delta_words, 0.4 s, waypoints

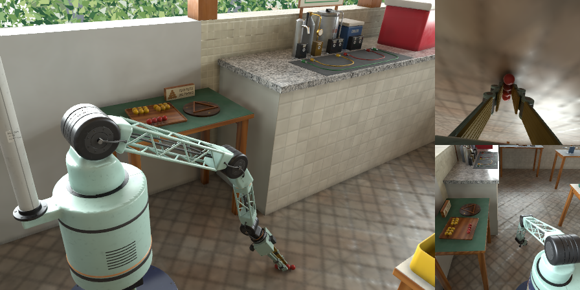R 414 1510 1391, 61 79 -5, 8 0 100, 26. Base. Camera 1539, 2 48 88, 100 -3 0

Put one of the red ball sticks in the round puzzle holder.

R left 3 up 37 away 1 tipnear 1 tipleft 1 close 26 B500500500
